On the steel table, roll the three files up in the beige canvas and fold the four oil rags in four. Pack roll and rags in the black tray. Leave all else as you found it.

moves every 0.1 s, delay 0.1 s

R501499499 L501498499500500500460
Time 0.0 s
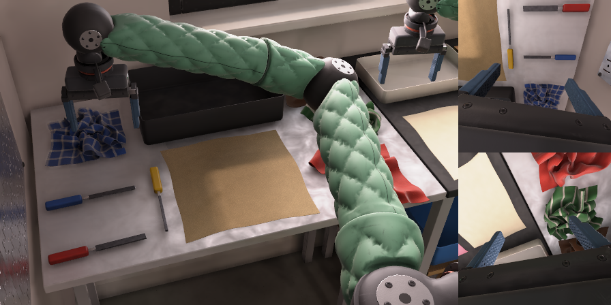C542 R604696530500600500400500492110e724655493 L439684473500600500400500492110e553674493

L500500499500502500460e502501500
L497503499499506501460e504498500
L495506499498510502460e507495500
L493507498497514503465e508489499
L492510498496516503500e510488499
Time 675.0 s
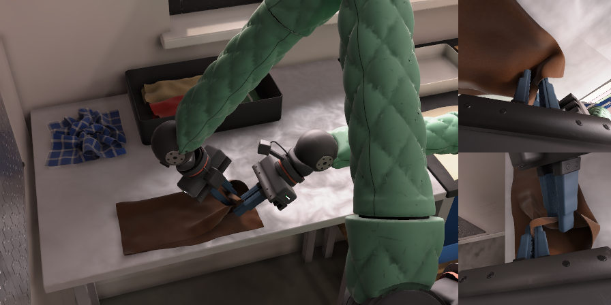C542 R503734462423559477472500596002e668712500 L501734472551585514559454566022e553589455

hold
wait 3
L497493499501500501500
L492487498501501502500
L488481496502503503500
L485477494502505504500
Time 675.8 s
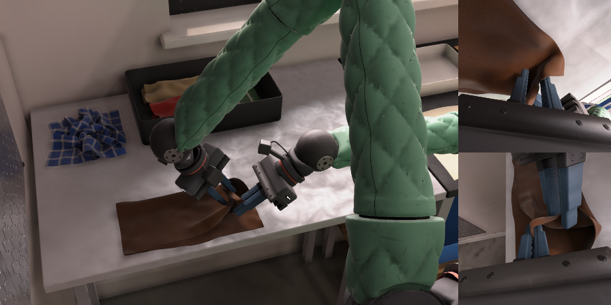C542 R503734462423559477472500596002e668712500 L498731472549586514561455565022e554587452

L480477494501508507500
L477481493500510510500
L477484493500510511500
L476484493501510512500
L475484493501511512500
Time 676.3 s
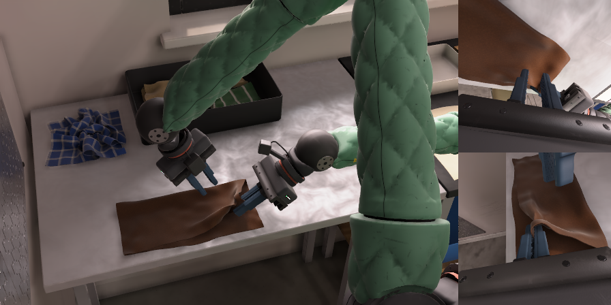C542 R503734462423559477472500596002e668712500 L487722469537592509576464554022e559584450

L476484492500511512500
L479486493500509511500
L482488495501508509500
L487491495500506507500
L491494496500504505500
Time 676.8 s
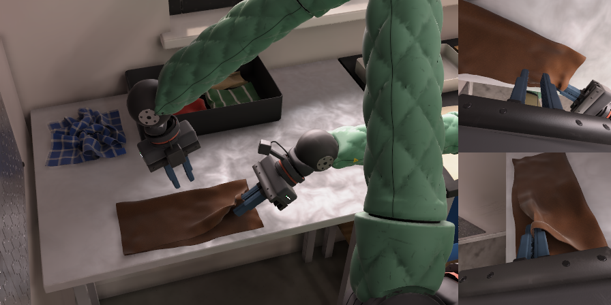C542 R503733462423559477472500596002e668712500 L475715466520598505590479539022e563583448

L496496498
hold
hold
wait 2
R502498499497502499500
R503498498495504498500
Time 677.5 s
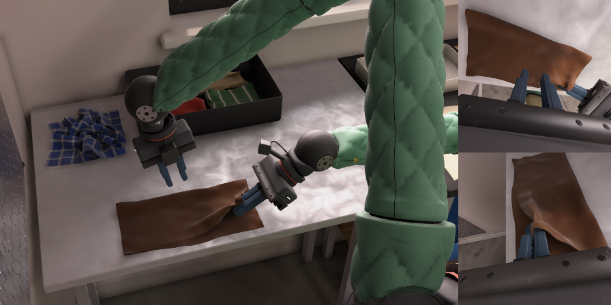C542 R503733462423559477472500596002e668712500 L473714465517598505591482537022e563583448

R504498498493507497500
R505498497490509495500
R505497497489509495500
R505497497490509495500
R506498497490509495500
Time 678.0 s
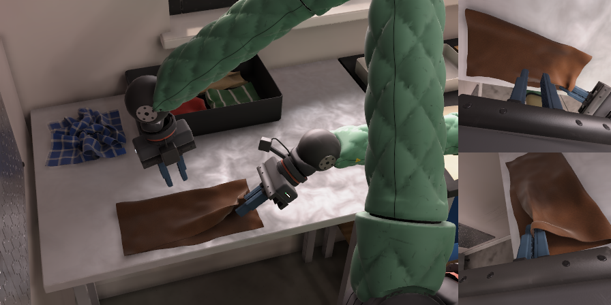C542 R505733461424561478487518597002e668713500 L473714465517598505591482537022e563583448

R505498497489509495500
R505499497489509495500
R505498497490509495500
R506498497490509495500
R506499497490510495500
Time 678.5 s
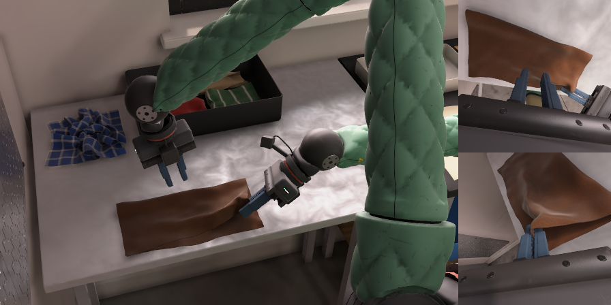C542 R507733460426564479505537593002e669715500 L473714465517598505591482537022e563583448

R505500496490510495500e502502500
R505500496490510495500
R506500496490509495500
R506501497490509495500
R506501497491509495500
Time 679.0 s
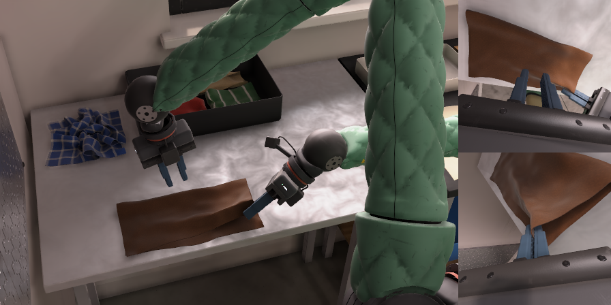C542 R510734459428566479525553581002e669716500 L473714465517598505591482537022e563583448

R505500497492507496500
R503500497494506497500
R502500498496504498500
R502499498498502499500
hold
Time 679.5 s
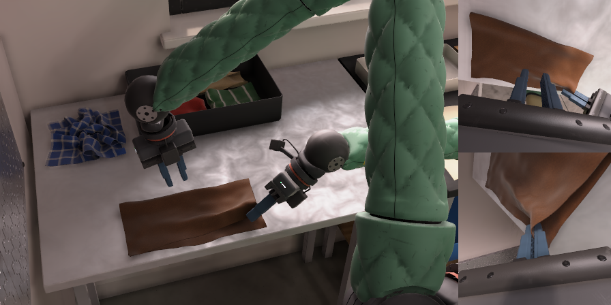C542 R511735458430568479537560571002e670717499 L473714465517598505591482537022e563583448

hold
hold
hold
R503499496501500497500
R505499492502500493500
R505499489503500491500
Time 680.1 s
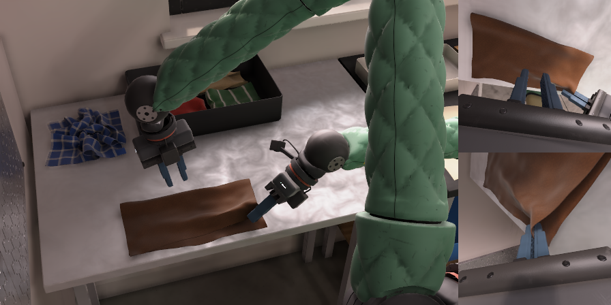C542 R512735456433572480540557571002e668714500 L473714465517598505591482537022e563583448

R505500490503500491500 L500498498
R504499494
R502498498501500498500
hold
R501498499
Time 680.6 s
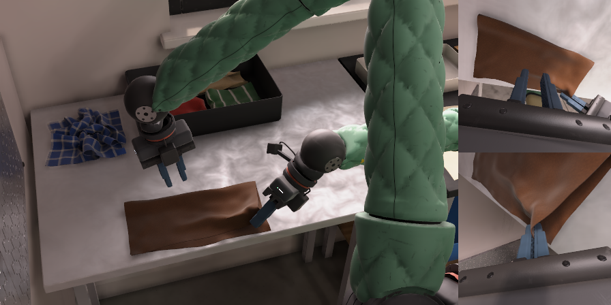C542 R513735454440578482545552573002e665709501 L473714465517598505591482537022e563583448

hold
R504499500
R507499502
R508499503
R508498504
R508499503
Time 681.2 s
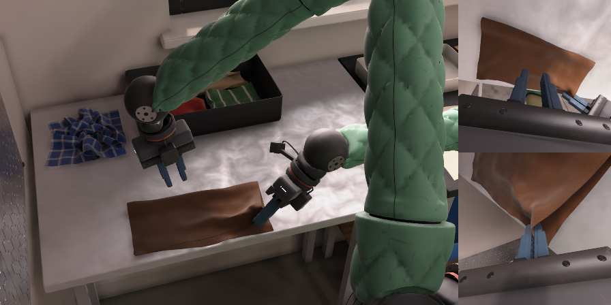C542 R516735455440578482545552573002e668709501 L473714465517598505591482537022e563583448

R508499503
hold
hold
hold
hold
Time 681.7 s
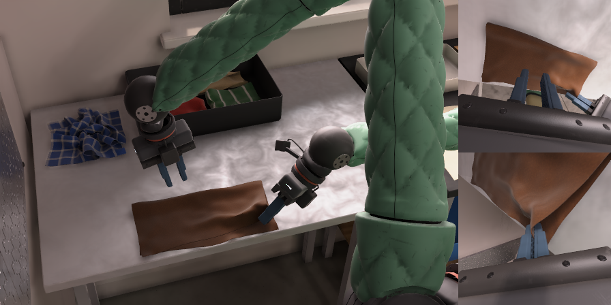C542 R518735456440578482545552573002e670709501 L472714465517598505591482537022e563583448

hold
R502498499500500500511
hold
hold
hold
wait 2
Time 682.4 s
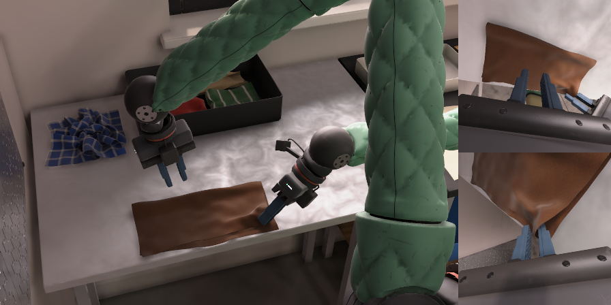C542 R518735456440578482545552573013e670709501 L473714465517598505591482537022e563583448

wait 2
R506498500
R512498500501500499500
R516498501
R515498500500500499500
R515498500500500498500
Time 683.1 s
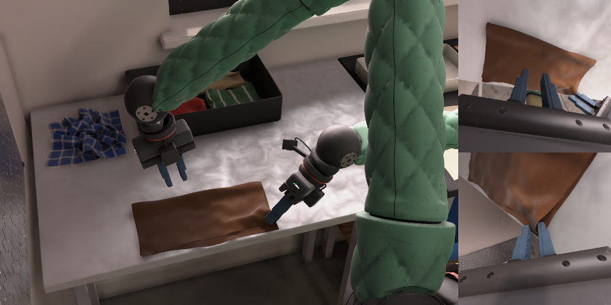C542 R523735457441579483546551573013e675709501 L473714465517598505591482537022e563583448

R514497500501499498500
R509496500503496498500 L501499501499501501500
R506494500505493498500 L502500504499501502500
R506491500507490498500 L502501507498502502500e503509510
R507488501509487498500 L502502508498503502500e503510511
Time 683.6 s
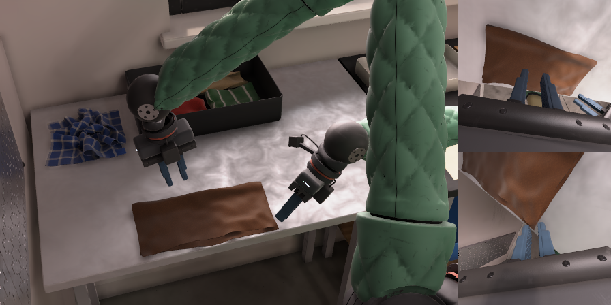C542 R528733458445582483540544581013e677704502 L473715467515599502592485535022e565584449

R507488501510485497500 L501501508498503503500
R507488501510485497500 L502501508498502503500
R506488500510485497500e497480502 L502502508498502503500
R505489500510485497500 L502502508498502503500
R503490500510486497500 L502502507498502502500
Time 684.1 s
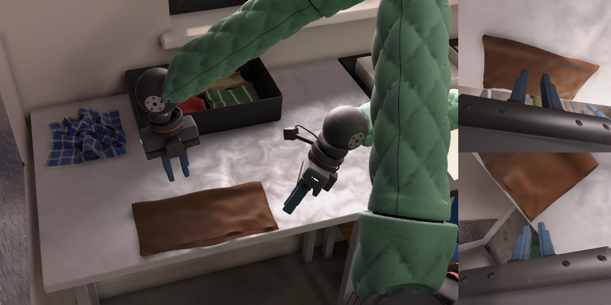C542 R531727459454588485517526595013e675692503 L473717472510599498594491532022e569588453

R502491500509486498500 L502502506498502502500
R501492500508485498500 L502501505499502502500
R500492499508484497500 L503501504499501502500
R499493498509484497500 L504501503499501502500
R497494498509484498500 L504502502499501502500
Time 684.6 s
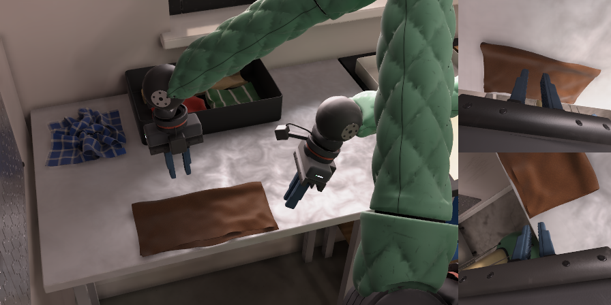C542 R531724459463592487491510599013e670684503 L474718475507600495596495529022e573591456

R496494499508484498500 L503501501
R495495498507485497500 L503501501499500501500
R494496497507484497500
R494496498508484498500 L502500500500500501500
R494496498508484498500 L502499499
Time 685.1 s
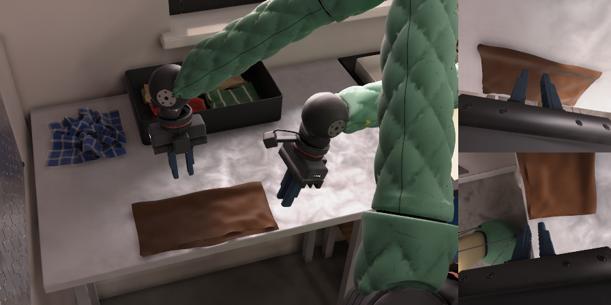C542 R527722458470595491462497592013e662678502 L475720476505600493596497529022e575593457

R494497496507484498500
R493497497507484498500 L502498499
R493496498507484498500 L502500499500500501500
R493496498507484497500 L503501500
R493497497507484497500 L504501500500500501500
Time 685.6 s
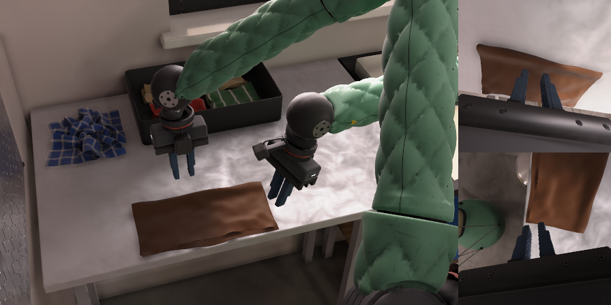C542 R523721457477597495436489576013e654673501 L476720476504600493596498529022e576593457

R492498496507484498500 L504501500500500501500
R492498497507483498500 L504502500500500501500
R491498496506483498500 L505502500
R490499496505484498500 L505502500500500501500
R489500496505484497500 L504503500
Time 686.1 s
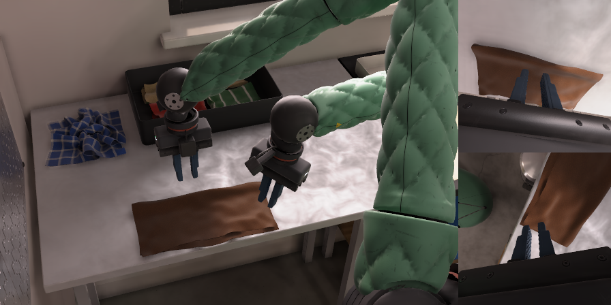C542 R518721456482598500415484551013e645669498 L478722477503600493596499529022e578595458

R489500496504483497500 L504504500
R487501496504483497500 L504503499
R486503495503483497500 L504502499
R485503494503483497500 L503501499
R486503494503482497500 L503500499
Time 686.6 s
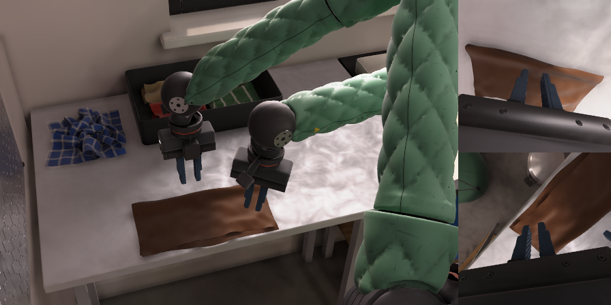C542 R510723454488599501403488521013e635668495 L479725477502600493596500529022e579596459

R486502495504482497500 L502500499
R486502495503483498500 L502500499
R485503495503483498500 L503501499
R486503495503483497500 L503501499
R487502495503484497500 L503500499
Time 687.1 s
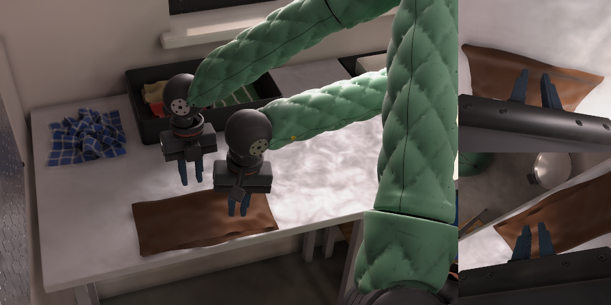C542 R502725452492600504401493488013e625668491 L480726477502600493596500529022e579596459

R490502496502487498500 L502500499
R493501497502491499500
R495500497502493499500
hold
hold
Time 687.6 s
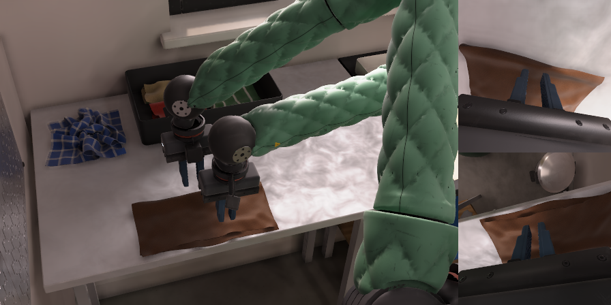C542 R498726451495600506404497472013e619667489 L480726477502600493596500529022e580596459

hold
R498501498500501500527 L503501499500501500518
R494504497500502500500 L503503499500502500500
R491507495500503500500 L504506499500502500500
R489509494500503500500 L505507499500503500500
R489511494500503499500 L506510499500504500500
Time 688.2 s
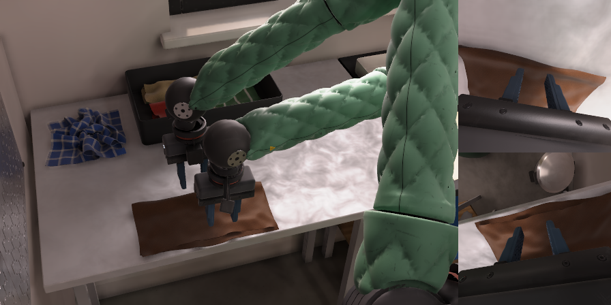C542 R495729449495600506403497475040e615669487 L481729477502600493596500526040e579597460

R490511494500503499500 L506512499500504500500
R492511495 L504513499
R496510498500501500500 L502511499
R498508498 L502508499
R499505498 L501504499
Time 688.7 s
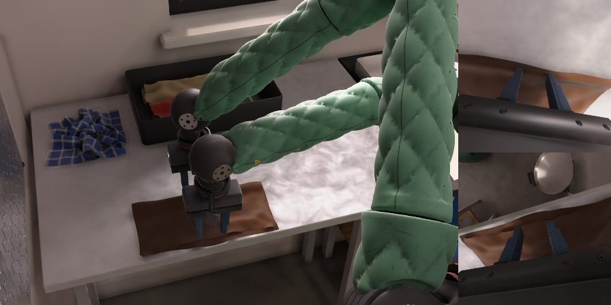C542 R490736448497600506402498478040e611672484 L483736477502600493598499522040e577599462

R500502498501500500500 L501502499
L501501499500501501500
hold
hold
hold
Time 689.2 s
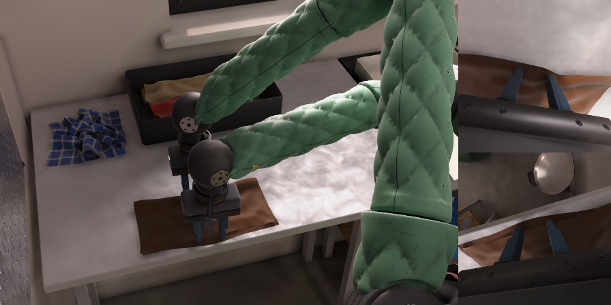C542 R490737447497600506402498478040e610672484 L483736477502600493598500521040e577599462

hold
R501501499 L500503498
R500504500 L500506498
R500503500 L501505499500499500500
L501501500
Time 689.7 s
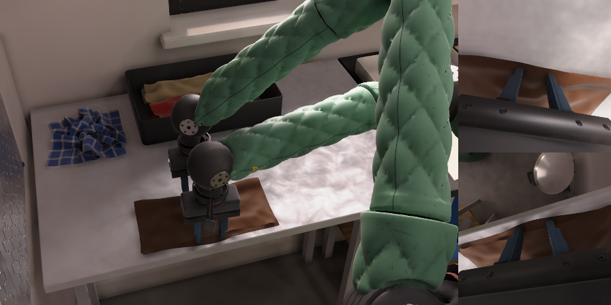C542 R490738448497600506402499478040e610673484 L483738477502600493598499522040e576600463

R502499499500500500500
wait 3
L501499499
R501500499 L501500499
hold
R501501499
L501501499
hold
hold
R501501499500500500493 L501501499500500500493
hold
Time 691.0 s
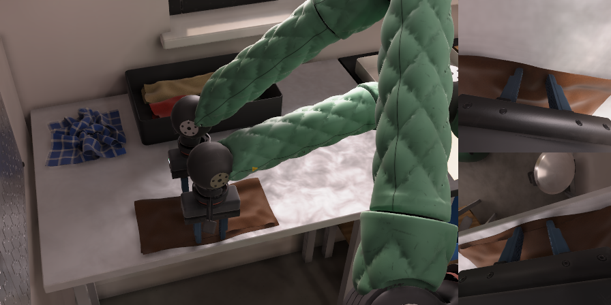C542 R490738448497600507402499478040e610673484 L483738477502600493598500522040e576600463

hold
R500501499500500500493 L501500499500500500493
hold
R501501499500500501493 L501501499500500500493
hold
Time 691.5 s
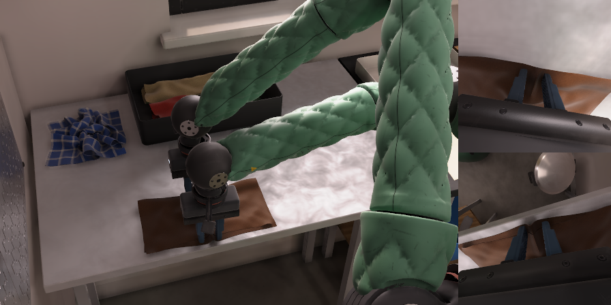C542 R490738448497600507402499478019e610673484 L483738477502600493598500522020e576600463

R501500499499500500493 L501500499500500500493
hold
R501501499500500500495 L501501498500500500495
hold
R501501499500500500497 L501500499500500500497
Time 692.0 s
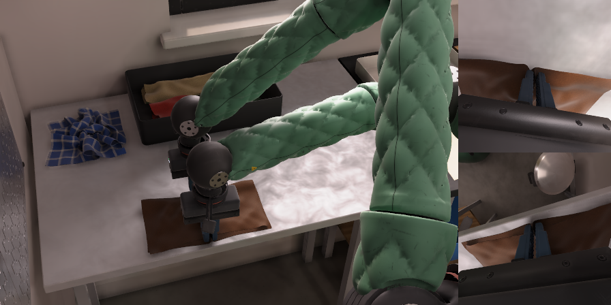C542 R490738448497600506402499478006e610673484 L483738477502600494598500522007e576600463

hold
hold
L501501499
L501501499500500500497
hold
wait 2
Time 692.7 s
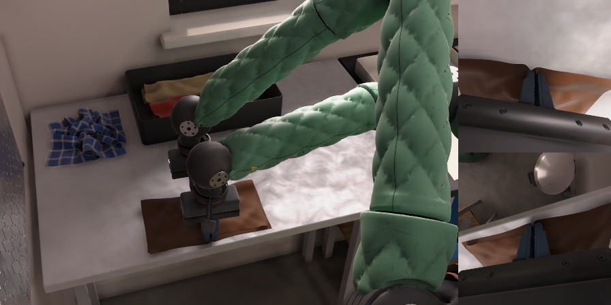C542 R490738448498600506402499478004e610673484 L483738477502600493598499522004e576600463

L501500499
hold
hold
L501501499
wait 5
R501495500500500501500 L500494500
R501487501500500502500 L500487501
R502478502500500503500 L500479502
R503473502499499503500 L500472503500500501500
R502470503499499504500 L500469504
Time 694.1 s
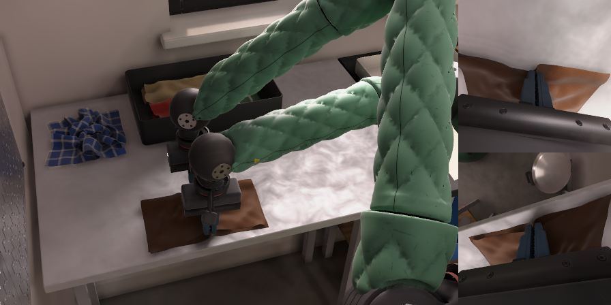C542 R490731449494600505403495478004e613670485 L482731478502600493598500522002e580597460

R502472505500499504500 L499472506500499500500
R501473508500499504500 L498473508500498499500
R501474509500498504500 L498473509500497499500e494493495
R501474509500498505500 L497473509499497500500e489487491
R501472509500498505500 L498473509499497500500e490490493
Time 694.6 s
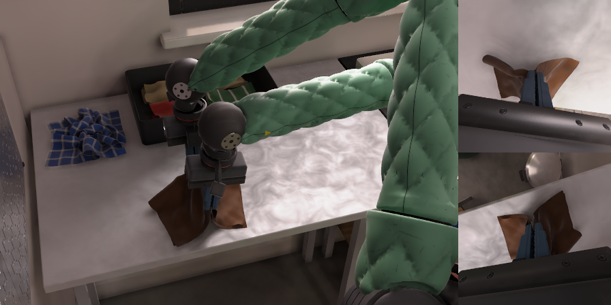C542 R490717454486599505404487475004e618665487 L481717482503600492597499526002e581592455

R503472510500498505500 L499473510500497499500e490491494
R504474511500497505500 L499473510500496499500e488491493
R504475513500496506500 L498473511500495500500e490494496
R505476513501496506500 L499475512500494499500e494500501
R506476514501496506500 L499475513501493499500e492498500
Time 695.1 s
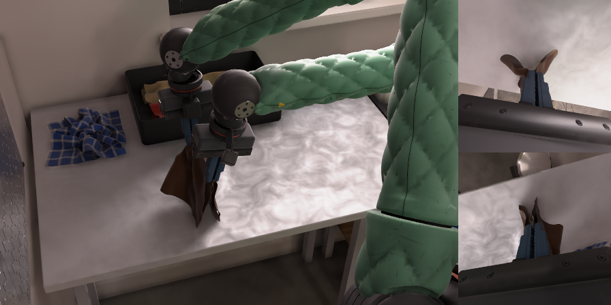C542 R491704461476597505407478470004e625661490 L480703488505600492594498534002e580586449

R506476514501495505500 L499477511501493499500e492499500
R505477512500495505500 L499479509501493500500e494502503
R505482509500497504500 L500483508500495500500
R504486507501498503500 L500486506500496500500
R503490505501498502500 L500489504500497500500
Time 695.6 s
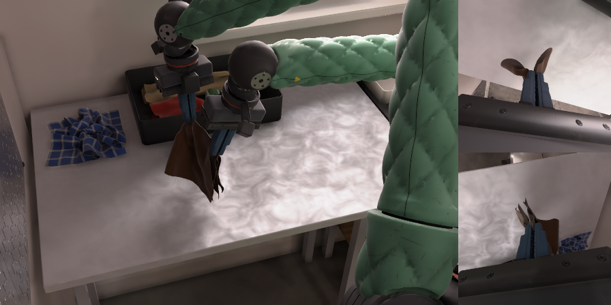C542 R493694467468595504411471463004e632660493 L479694493507599492590497543002e580584447

R502494502
R502497499500499501500
R501498498 L501499499501500500500
hold
hold
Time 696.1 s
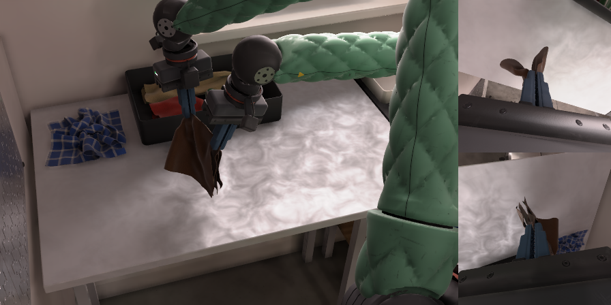C542 R494693468466594504412470462004e633660493 L479693494507599493590497544002e579584447

hold
hold
hold
hold
hold
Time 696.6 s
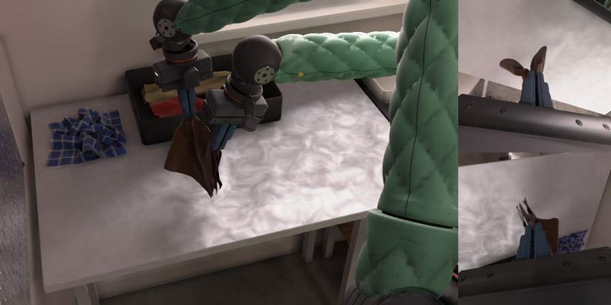C542 R494693468466594504412470462004e633660493 L479693494507599493590497544002e580584447

hold
hold
hold
hold
hold
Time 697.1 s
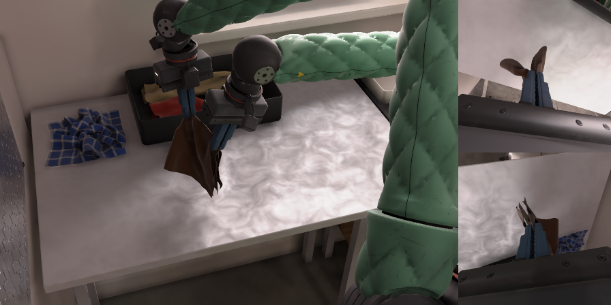C542 R494693468466594504412470462004e633660493 L479693494507599493590497544002e580584447

hold
hold
hold
R504496506500499501500 L501496503500497500500
R507494513501498502500 L502494508500494500500
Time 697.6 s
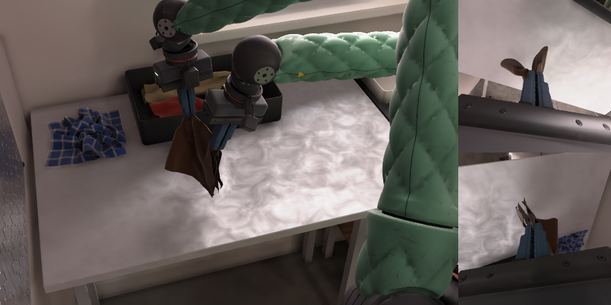C542 R494692469466594504413470461004e634660493 L479692495507599493589497546002e580584447

R510492521501497504500 L503493513499491500500
R511491525502495505500 L503492516499490500500
R512490529502495505500 L503491517499489500500
R512490528502495505500 L503491516499488500500
R512490528502495505500 L503491516499488500500
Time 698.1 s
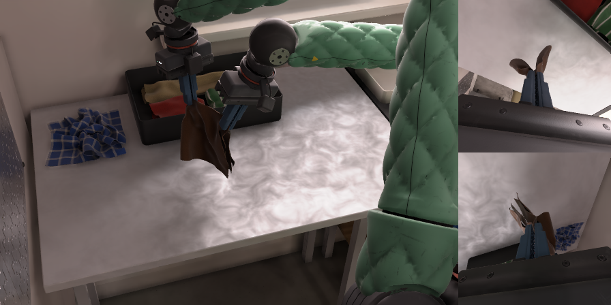C542 R499689483459591504419465454004e644663497 L480689503509599492579498562002e581589452

R512490528502495505500 L503491516499489500500
R512490528502495505500 L503491516499489499500
R512490528503495505500 L503491517499488499500e492512514
R510492525502496505500 L503491518499487500500e492513514
R510492524502497504500 L504490519499485500500
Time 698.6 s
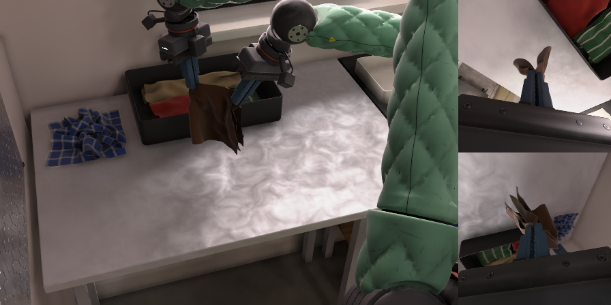C542 R505684498450587503426460445004e654667500 L481685513511599492563499578002e581593456

R510493521502497502500 L506491520498485500500
R509493520502497501500 L507492520497484499500
R508495519502497501500 L507494519497484499500
R508496519503498500500 L507496517497484499500
R509497521503498499500 L507496514498486499500
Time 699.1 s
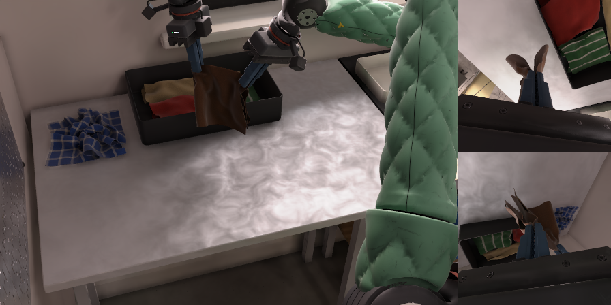C542 R509682510448586504430461440004e659668501 L484682524515598491538503592002e581600462

R510497524503497498500 L507497511498489499500
R512497527504497497500 L506497508498491499500
R512497529504497497500 L505497507498492499500
R512496530504497497500 L505497507499492499500e491510509
R512496529504497497500 L505498507499492500500e491510509
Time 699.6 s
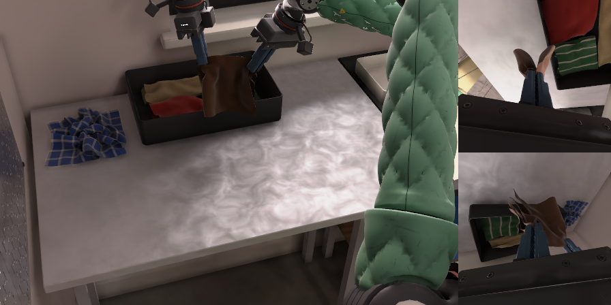C542 R514682525452588506432468434004e661666501 L487682529519598490521506598002e581603465

R512497528504498497500 L506498508498491500500
R511497527504498497500 L506498510497490499500
R510497524504498497500 L507498513496488499500
R510499523504497496500 L508499515496485499500
R510501523505496495500 L509501516495485499500
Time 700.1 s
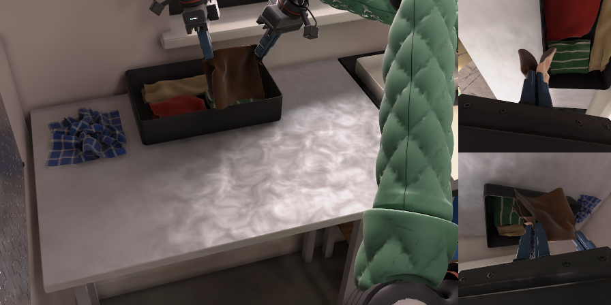C542 R519682539457590510434476429004e660664501 L490682536523597489501511599002e580607468

R510503526505494494500 L510502518494486499500
R509505524505494494500 L509504516495489499500
R508505522506494494500 L508506513495491499500
R506503517505495495500 L506504509496494499500
R505502511504496496500 L504502505497496500500
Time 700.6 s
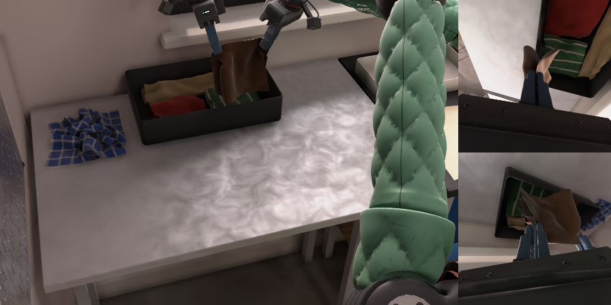C542 R522685552465593513441489420004e657662500 L494685544528595484482521596002e578614472

R503501505 L503500501
hold
R502497499
hold
hold
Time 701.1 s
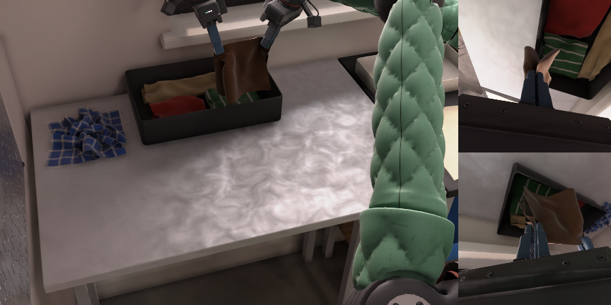C542 R523685553467593515442492419004e656662500 L495685545528595484481522596002e578615473

hold
hold
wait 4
R502503498500500499500 L501502498e490508507
R502508497 L501507497499500500500e490509507
R502512495501501498500 L501512495
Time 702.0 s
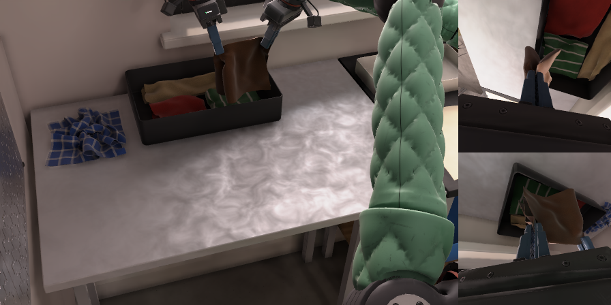C542 R523686553467593514442492419004e656663500 L495687545528595483481522596002e577615473

R503513492501501498500 L502514492499500500500
R505511488 L504511488499500500500
R507508484501500499500 L506507484499500500500
R507505483 L507505482499500500500
R506506483 L506506482498500500500
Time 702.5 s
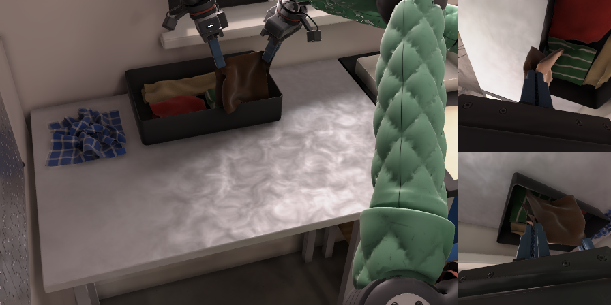C542 R525693548470594516441495419004e660664501 L497693540529594482481524595002e582616473

R504510489 L503510489
R502514497 L500514497
R499512507 L498512506
R497508513 L497509513
R497505516500500500500 L496505516e481514511
